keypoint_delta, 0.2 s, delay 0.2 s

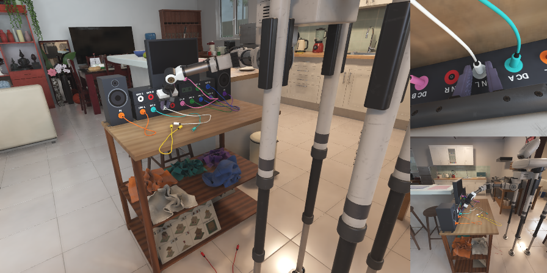R -253 355 1318, -31 84 44, -82 0 -57, 26. Base. Camera 1209, -2 39 92, 100 5 0

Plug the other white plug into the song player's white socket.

R516483485493500498495500495 B500500500
